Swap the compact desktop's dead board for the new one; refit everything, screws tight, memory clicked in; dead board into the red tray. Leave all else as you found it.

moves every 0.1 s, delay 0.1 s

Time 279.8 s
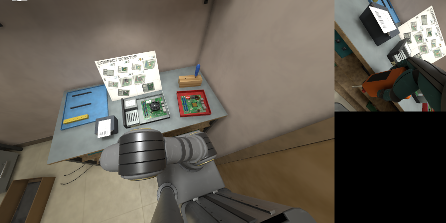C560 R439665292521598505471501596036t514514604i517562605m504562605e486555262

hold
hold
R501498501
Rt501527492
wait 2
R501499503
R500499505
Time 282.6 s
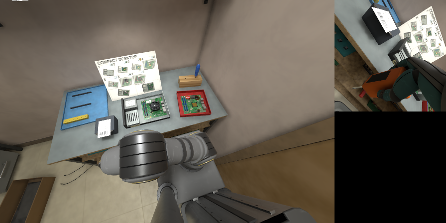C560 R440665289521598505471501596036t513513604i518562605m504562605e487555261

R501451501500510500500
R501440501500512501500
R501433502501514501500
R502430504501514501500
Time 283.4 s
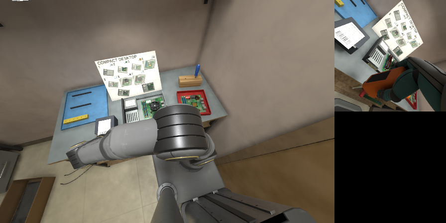C560 R441627292520598501497500600036t514513605i518562605m504562605e503543269

R524469554
R527481560501504500500
R529491563
R530496564
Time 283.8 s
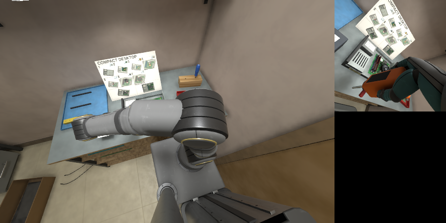C560 R449617310519598499505500600036t514513605i518562605m504562605e512540274

R530498564
R529499564
R529498564
R529500563
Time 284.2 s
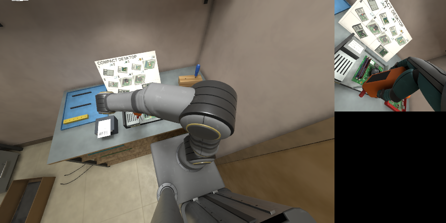C560 R458617331519598499506500600036t514513605i518562605m504562605e517539277

R527504559
R524509551
R516514534
R508516518
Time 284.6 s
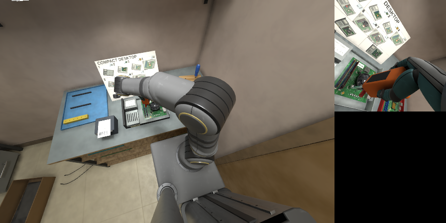C560 R466619350520598499506500600036t514513605i518562605m504562605e515540280

R503512506t501528493i499482495
hold
hold
R500500500
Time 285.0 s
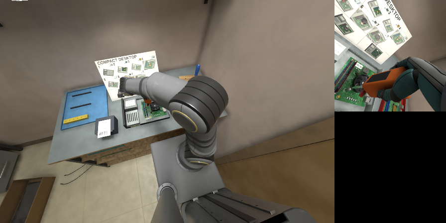C560 R467623353519598500505499600036t513513605i517562605m504562605e513540281

hold
hold
R501501498
R501503496
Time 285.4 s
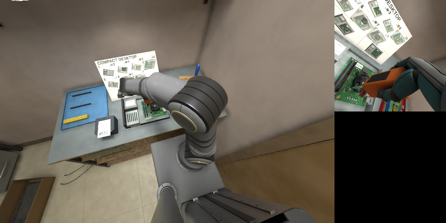C560 R467623353519598500505499600036t513513605i517562605m504562605e512540281

R501504496
R500504498
R500504500
R500504500
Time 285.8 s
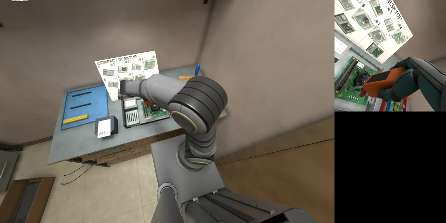C560 R467625351519598500505499600036t513513605i517562605m504562605e512540281

R501503501
R501502501
R501501501
R501501500
hold
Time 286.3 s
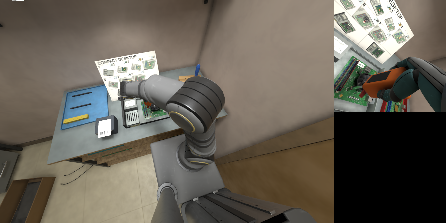C560 R467626351519598500505499600036t513513605i517562605m504562605e511541281

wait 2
R501502501
R501503501
R501504501
hold
R501504501
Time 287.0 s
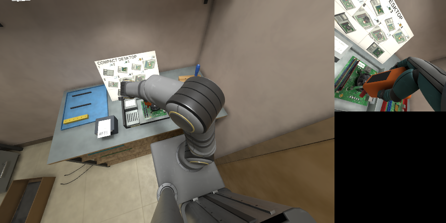C560 R467626352519598500505499600036t512513605i517562605m504562605e511541281

hold
R501505501
hold
hold
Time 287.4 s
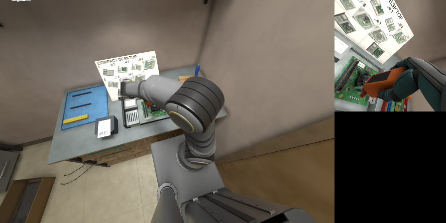C560 R467627352519598500505499600036t512513605i517562605m504562605e511541282

hold
hold
hold
R502505500
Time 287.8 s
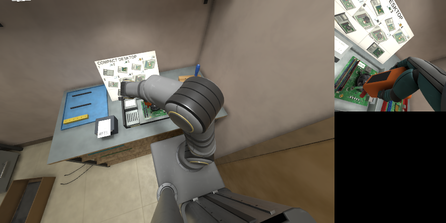C560 R467627352519598500505499600036t512513605i517562605m504562605e511541282

hold
hold
hold
R501505501
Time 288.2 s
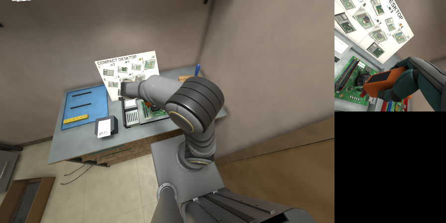C560 R467627352519598500505499600036t512513605i517562605m504562605e511541282

hold
hold
hold
hold
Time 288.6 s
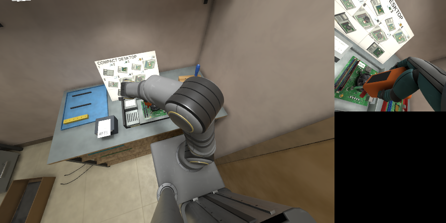C560 R467627352519598500505499600036t512513605i517562605m504562605e511541282

hold
R501505501
hold
hold
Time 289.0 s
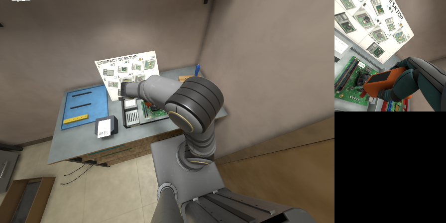C560 R467627352519598500505499600036t512513605i517562605m504562605e511541282

hold
R501505500
hold
hold
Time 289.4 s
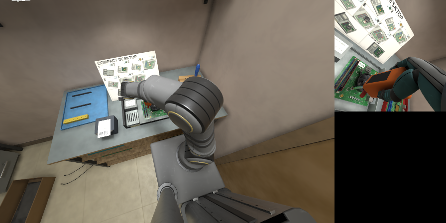C560 R467627352519598500505499600036t512513605i517562605m504562605e510541282

R502505501
hold
R502505501t505528492m500491498
hold
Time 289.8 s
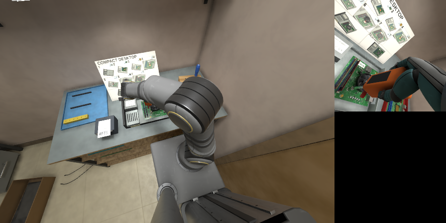C560 R467627352519598500505499600036t510513605i517562605m504563605e510541282

hold
hold
R503505500t511528493m500489497
hold
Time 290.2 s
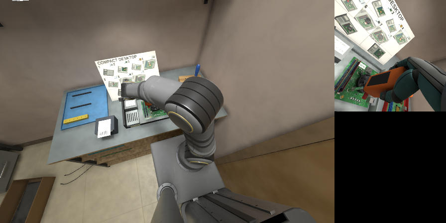C560 R466628352518598501503498600036t506514604i519561605m505565605e511541281

R504505500t515527493m499487497
R504505500
hold
Rt516527492
hold
R503504500t517528492
R503498500498502499500
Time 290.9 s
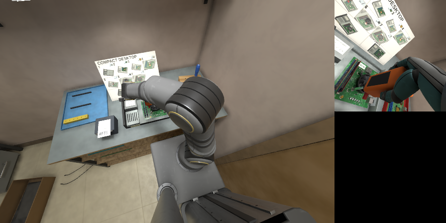C560 R466628352518598502503498600036t507514604i519561605m505565605e511541281

R503492500498500499500
R503490500498494499500t518528492m498487497
R503490499499488499500
R502490499499483500500
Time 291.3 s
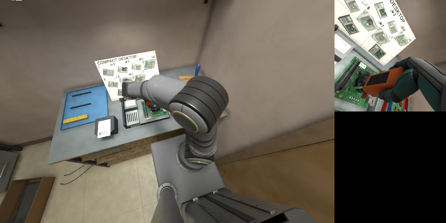C560 R467627351519598501497499600036t511514604i519562605m505564605e513540281

R502490499499483501500t503528492m499489497
R501489499500485501500
R501488500500488501500
hold
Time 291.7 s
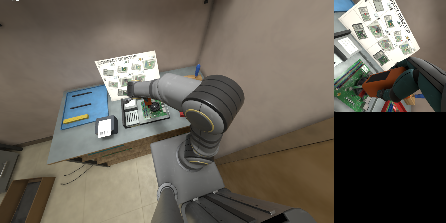C560 R467624351518598505477499597036t514514605i518562605m503562605e519539280

hold
hold
hold
hold
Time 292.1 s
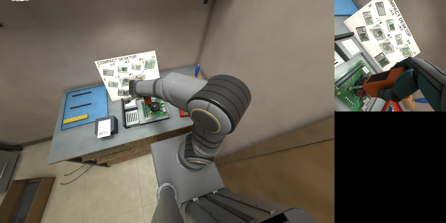C560 R467624351518598505473500596036t513514605i517562605m503562605e521539280

hold
hold
Rt503528492
hold
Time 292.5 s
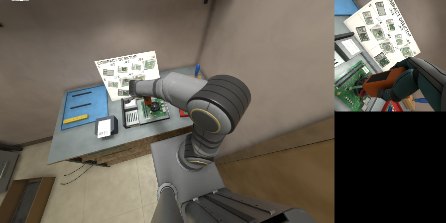C560 R467624351518598505473500596036t513514605i517562605m503562605e521539280

R501499501500499500500
hold
hold
hold
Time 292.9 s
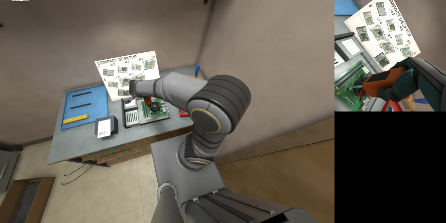C560 R467624351518598506472500596036t514513605i517562605m503562605e521539280

hold
hold
R504494507500503500500
R509491516500506500500t501526493i500483495m501492497
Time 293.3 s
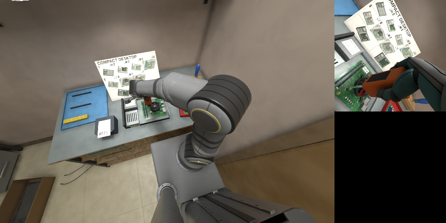C560 R467624351518598506472500596036t514513605i517562605m503562605e521539280

R517491531499512499500t501525494i500484496
R524495544499516499500t501524494i500485496m500492498
R528497552499520498500t501523494m500493498
R529499553500520498500i499486496
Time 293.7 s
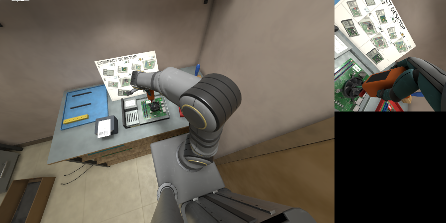C560 R472622362519598502486501599036t514513605i518562605m503562605e517539282

R523502543500516499500t501522495
R516505529500510499500i499486497
R509505515500505500500
hold
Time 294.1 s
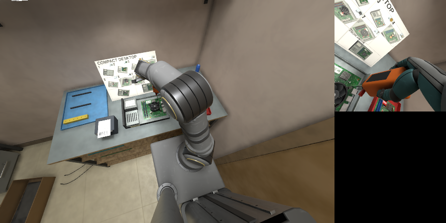C560 R479623375521598498503502600036t514513604i518563605m503563605e508543287

R502500502501501500500
hold
R500499500
hold
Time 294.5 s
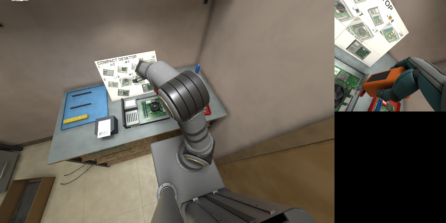C560 R480623376521598498505501600036t514513604i518563605m503563605e507543288

hold
hold
R500500498
R499501495
R499503495t500521495
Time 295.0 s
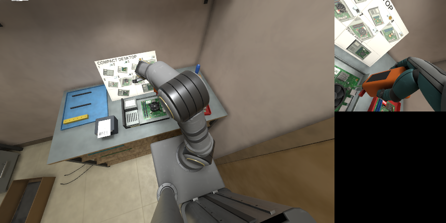C560 R480624375521598498505501600036t514513604i518563605m503563605e506543288

R500503497
R500503500
R501503501
R501504501
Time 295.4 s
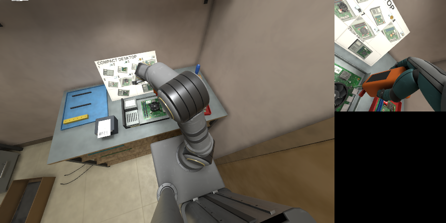C560 R479625374521598498505501600036t514514604i518563605m503563605e506543288

R501503500
R501502500
hold
hold
Rt501524494i500484496m500492498
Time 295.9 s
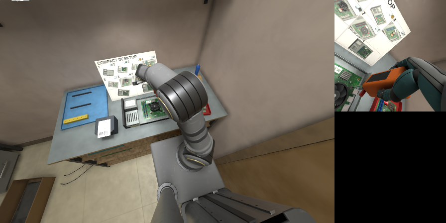C560 R479626374521598499505501600036t514514604i517563605m503563605e506544288

R500502500t501527493i500482495m500491497
R500503500
R500504500
R501504501m501491498
R501505501
hold
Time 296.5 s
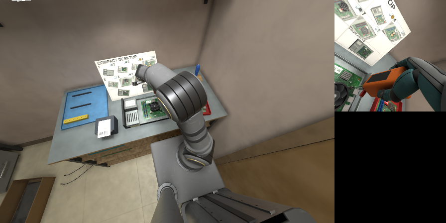C560 R479626375521598499505500600036t513514604i518562605m503562605e505544289

hold
Rt503528493
hold
R502505500
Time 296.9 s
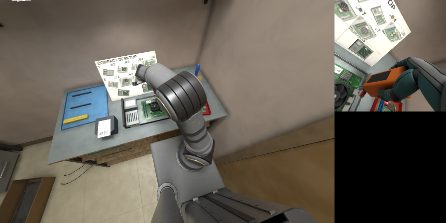C560 R479627375521598499505500600036t513514604i518562605m504563605e505544289

hold
hold
Rt504528492
hold
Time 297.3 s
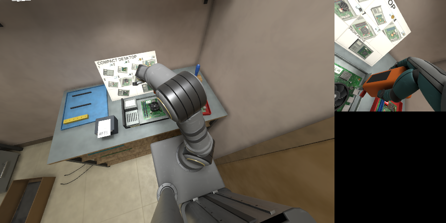C560 R479627375521598499504500600036t513514604i518562605m504563605e505544289

hold
R501505500
hold
hold
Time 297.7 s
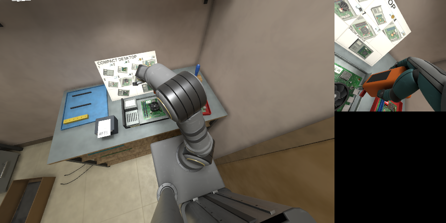C560 R479627375521598499505500600036t514514604i518562605m504563605e505544289

hold
hold
hold
R501505501
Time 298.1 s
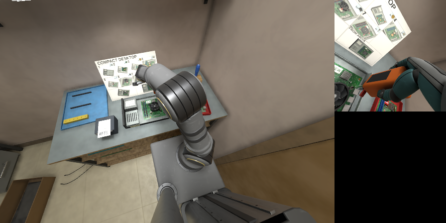C560 R479627375521598499504500600036t514514604i518562605m504563605e505544289

hold
Rt504528492
hold
R502505500
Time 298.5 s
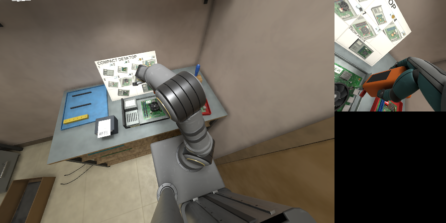C560 R479627375521598499504500600036t514514604i518562605m504563605e505544289

hold
hold
hold
hold
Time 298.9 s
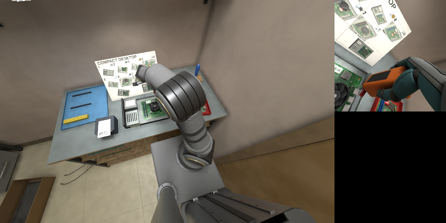C560 R479627375521598499504500600036t514514604i518562605m504562605e505544289

hold
hold
hold
R502505500t506527492
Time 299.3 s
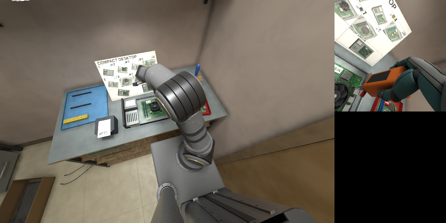C560 R479627375521598499504500600036t513514604i519562605m504563605e505544289

R502505500
Rt510527492m499488497
Rt512527493i497483496
Rt514527493
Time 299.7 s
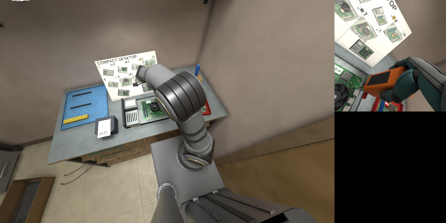C560 R479628375521598500503500600036t508514604i520561605m505565605e505544289

Rt516527493
hold
Rt517528492
hold
R503501500t518528492
R503495500498502500500
